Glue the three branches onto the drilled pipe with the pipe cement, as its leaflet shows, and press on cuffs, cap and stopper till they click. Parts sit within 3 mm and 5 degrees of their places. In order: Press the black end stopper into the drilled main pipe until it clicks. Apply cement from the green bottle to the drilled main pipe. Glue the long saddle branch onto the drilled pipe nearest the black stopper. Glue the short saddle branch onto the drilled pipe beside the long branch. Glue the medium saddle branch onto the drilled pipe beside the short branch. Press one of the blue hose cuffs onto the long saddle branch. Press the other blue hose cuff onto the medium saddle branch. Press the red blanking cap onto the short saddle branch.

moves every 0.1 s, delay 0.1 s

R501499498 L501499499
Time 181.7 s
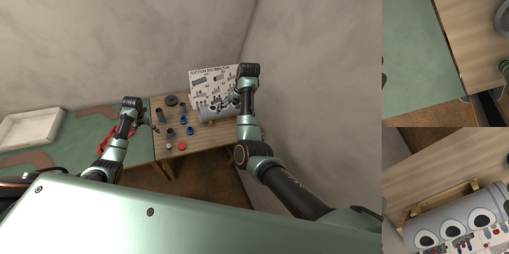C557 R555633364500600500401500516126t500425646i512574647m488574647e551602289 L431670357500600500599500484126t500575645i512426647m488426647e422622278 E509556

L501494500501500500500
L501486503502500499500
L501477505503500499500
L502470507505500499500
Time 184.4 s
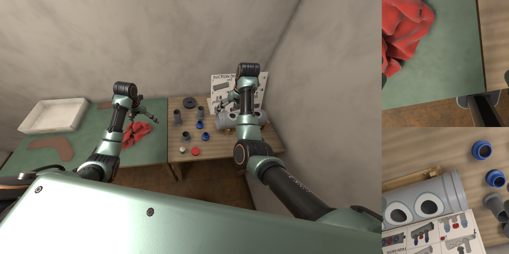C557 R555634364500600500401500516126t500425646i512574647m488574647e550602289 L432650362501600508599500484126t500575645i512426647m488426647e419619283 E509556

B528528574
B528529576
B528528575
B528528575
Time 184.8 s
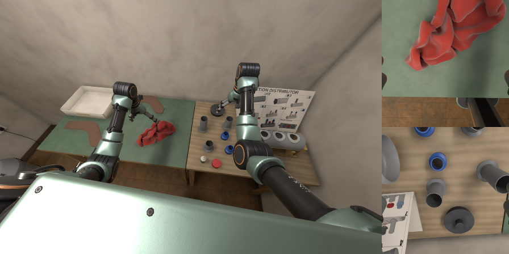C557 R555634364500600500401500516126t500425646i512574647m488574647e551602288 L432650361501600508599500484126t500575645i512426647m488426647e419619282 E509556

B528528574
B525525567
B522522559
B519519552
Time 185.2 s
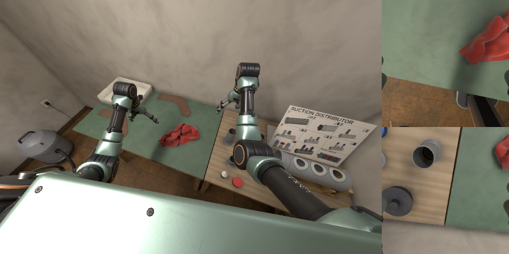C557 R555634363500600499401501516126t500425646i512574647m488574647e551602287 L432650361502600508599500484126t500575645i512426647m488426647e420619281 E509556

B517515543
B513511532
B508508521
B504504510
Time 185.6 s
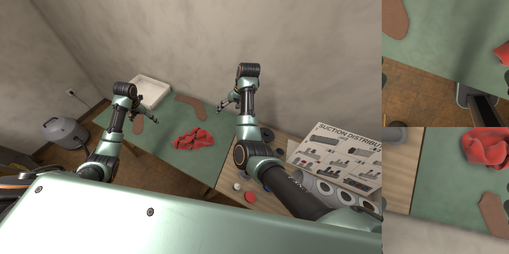C557 R556633363500600500401500516126t500425646i512574647m488574647e551602288 L432650361501600508599500484126t500575645i512426647m488426647e420619282 E509556

hold
hold
hold
hold
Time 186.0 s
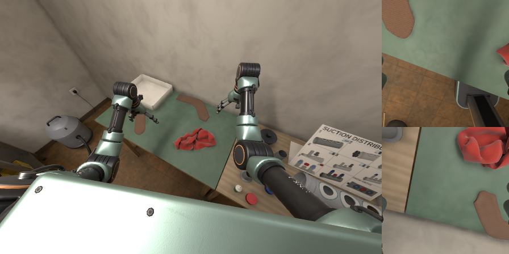C557 R555633364500600500401500516126t500425646i512574647m488574647e551602289 L432650362501600509599500484126t500575645i512426647m488426647e419619283 E509556

hold
hold
hold
hold
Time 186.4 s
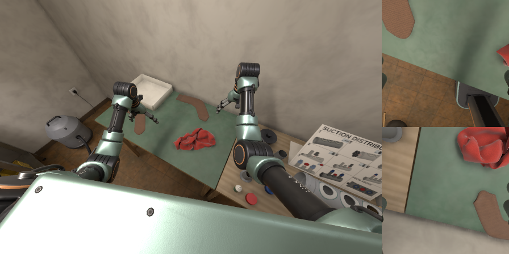C557 R555633364500600500401500516126t500425646i512574647m488574647e551602289 L432650362501600508599500484126t500575645i512426647m488426647e420619282 E509556

hold
hold
R501502499e501502502 L501502499e502503502
R500509499e501508502 L500509499e502509502
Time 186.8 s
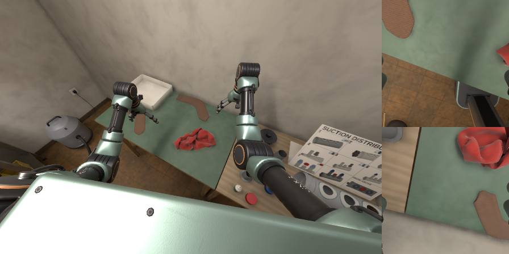C557 R555633364500600500401500516126t500425646i512574647m488574647e551602289 L432650362501600509599500484126t500575645i512426647m488426647e419619283 E509556

R500516499e501515501 L500516499e501516502
R501522499e501520500 L500522499e502521501
R501525498e501521500 L501524499e502522500
R501523498e501520500 L501522499e502520500
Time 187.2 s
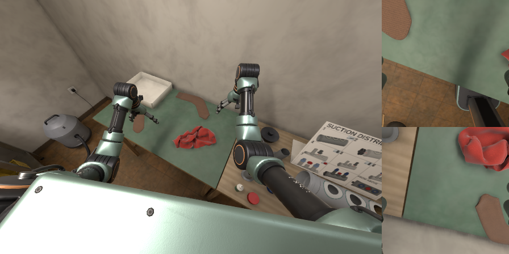C557 R555635364500600500401500516126t500425646i512574647m488574647e551602288 L432651362501600508599500484126t500575645i512426647m488426647e420619282 E509556

R501519498e501518501 L501519498e502519501
R501517498e501517502 L501517498e501519502
R500518499e501518502 L500517499e501519502
R500518499e501519502 L500518499e501520502
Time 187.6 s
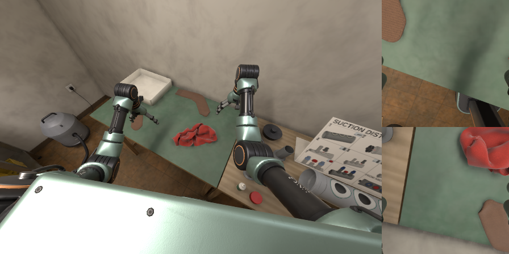C557 R555635364500600500401500516126t500425646i512574647m488574647e551602289 L432651362501600509599500484126t500575645i512426647m488426647e420619282 E509556

R500518499e501519502 L501518499e501520502
R501513499e501517503 L501513499e501519504
R501506498e501510502 L501505499e501511504
hold
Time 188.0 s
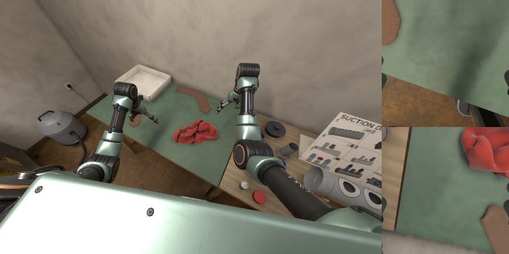C557 R555633364500600500401500516126t500425646i512574647m488574647e551602289 L432649362501600509599500484126t500575645i512426647m488426647e419619283 E509556

hold
L500500498
hold
E499500
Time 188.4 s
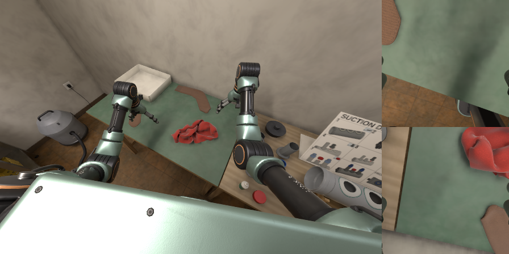C557 R555633364500600500401500516126t500425646i512574647m488574647e551602289 L432650362501600509599500484126t500575645i512426647m488426647e419619283 E509556

E486500
E459500
E427500
E402500
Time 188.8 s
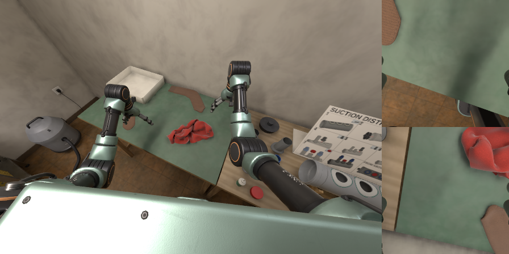C557 R536633371500600500400500501126t500425646i512574647m488574647e542602296 L414650351500600509600500499126t500575645i512426647m488426647e413619271 E501556

E396500
E410500
E441500
hold
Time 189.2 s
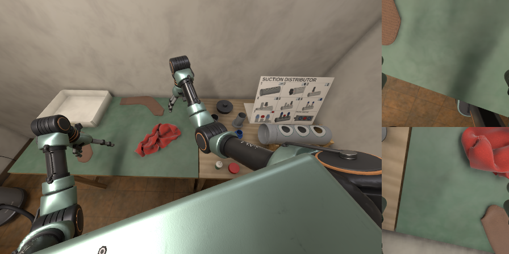C557 R480633374500600500407500463126t500425646i512574647m488574647e515602307 L375650308497600508593500538126t500575645i512426647m488426647e405619234 E478556

hold
hold
hold
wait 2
R503502503501500501500t500503500i500497500m500497500
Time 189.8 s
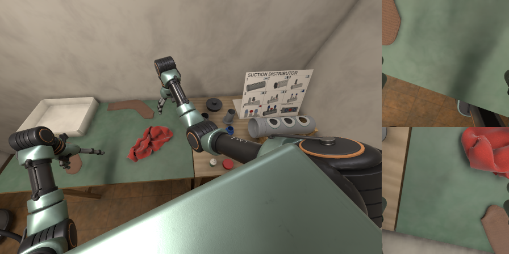C557 R474633373500600500409500459126t500425646i512574647m488574647e512602308 L373650303496600508591500541126t500575645i512426647m488426647e405619230 E476556

R506505507503501502500t500512500i500489500m500489500
R510507510504501502500i500488500m500488500
R512507513505501502500t500510499i500489499m500489499
R516508515505501502500t500507499i500490499m500490499
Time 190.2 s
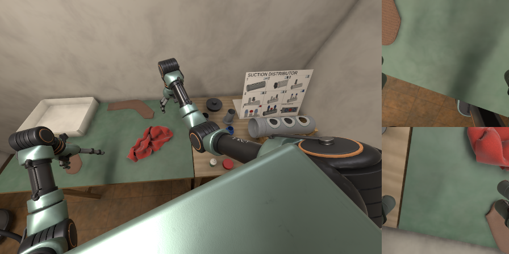C557 R477636377498600505408500460106t500437646i512560647m488560647e515604308 L373650303496600508591500541126t500575645i512426647m488426647e405619230 E476556

R519509516505501503500t500506500i500489500m500489500
R524510516505501503500t500506500i500488500m500488500
R528510516504501503500t500506500i500487500m500487500
R530509516503502502500t500508500i500488500m500488500
